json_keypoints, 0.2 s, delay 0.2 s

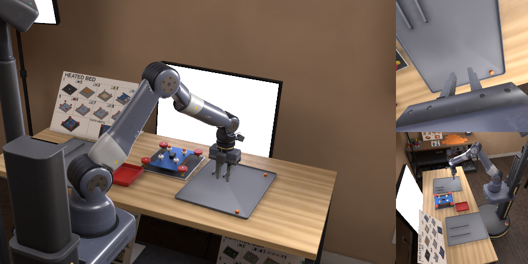R 491 -290 97, 0 1 -100, -10 -100 -1, 30. Base. Camera -966 -744 976, 85 33 -42, 37 -93 3
{"arm": {"points": [490.7, -290.9, 217.4, 493.5, -265.6, 97.5, 488.7, -314.9, 97.2]}, "base": [0.0, 0.0, 0.000]}

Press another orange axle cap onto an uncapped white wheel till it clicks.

{"arm": {"points": [429.1, -363.4, 208.5, 431.6, -338.1, 88.6, 426.2, -387.3, 88.3]}}
